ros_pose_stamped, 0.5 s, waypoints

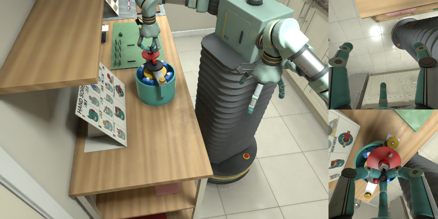R 438 -186 1112, 0 0 -100, -96 28 0, 12, tips 0 -14 131, 12 7 131, -12 7 131. L 276 346 1188, 0 0 -100, 1 -100 0, 142, tips 0 82 147, 71 -41 147, -71 -41 147. Base. Camera 823 716 1780, -29 -59 -75, -88 47 -3
right_pose: {position: {x: 0.4377, y: -0.1863, z: 1.1123}, orientation: {x: 0.601, y: -0.799, z: 0.000, w: 0.001}}
right_gripper: {position: 0.0121}
right_thumb: {thumb_x: 0.0000, thumb_y: -0.0144, thumb_z: 0.1313}
right_index: {index_x: 0.0121, index_y: 0.0069, index_z: 0.1315}
right_middle: {middle_x: -0.0119, middle_y: 0.0070, middle_z: 0.1312}
left_pose: {position: {x: 0.2760, y: 0.3464, z: 1.1883}, orientation: {x: 1.000, y: 0.003, z: -0.001, w: 0.001}}
left_gripper: {position: 0.1421}
left_thumb: {thumb_x: 0.0000, thumb_y: 0.0821, thumb_z: 0.1468}
left_index: {index_x: 0.0711, index_y: -0.0412, index_z: 0.1465}
left_middle: {middle_x: -0.0713, middle_y: -0.0411, middle_z: 0.1467}
base: {forward: 0.0000, left: 0.0000, turn_left: 0.000}

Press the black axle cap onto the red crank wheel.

right_pose: {position: {x: 0.4380, y: -0.1988, z: 1.1077}, orientation: {x: 0.601, y: -0.799, z: 0.000, w: 0.001}}
right_gripper: {position: 0.0000}
right_thumb: {thumb_x: 0.0000, thumb_y: 0.0032, thumb_z: 0.1175}
right_index: {index_x: -0.0114, index_y: -0.0077, index_z: 0.1063}
right_middle: {middle_x: 0.0124, middle_y: -0.0054, middle_z: 0.1089}
left_pose: {position: {x: 0.2759, y: 0.3462, z: 1.1884}, orientation: {x: 1.000, y: 0.003, z: -0.001, w: 0.001}}
left_thumb: {thumb_x: 0.0000, thumb_y: 0.0822, thumb_z: 0.1470}
left_index: {index_x: 0.0711, index_y: -0.0411, index_z: 0.1466}
left_middle: {middle_x: -0.0712, middle_y: -0.0410, middle_z: 0.1468}
base: {forward: 0.0000, left: -0.0002, turn_left: 0.000}
